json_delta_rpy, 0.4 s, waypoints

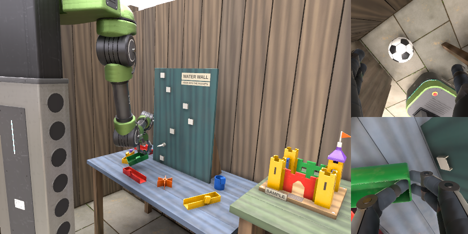R 560 -110 98, 36 -15 -92, 62 -70 36, 0, tips 0 -7 144, 12 6 146, -12 6 146. L 439 590 86, 3 3 -100, 48 -88 -1, 126, tips 0 75 145, 12 -74 147, -12 -74 147. Base. Camera -662 -720 588, 93 32 -18, 33 -94 4

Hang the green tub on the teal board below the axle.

{"right": {"position": {"x": 29.2, "y": 8.9, "z": -8.0}, "rotation": {"roll": -10.8, "pitch": 3.4, "yaw": 33.9}, "thumb": {"thumb_x": 0.0, "thumb_y": 27.7, "thumb_z": -18.8}, "index": {"index_x": 0.0, "index_y": -24.6, "index_z": -13.6}, "middle": {"middle_x": 0.0, "middle_y": -23.6, "middle_z": -13.5}}, "left": {"position": {"x": -0.1, "y": -0.3, "z": 0.1}, "rotation": {"roll": 0.0, "pitch": -0.1, "yaw": 0.0}}, "base": {"forward": 0.3, "left": 0.1, "turn_left": 0.0}}
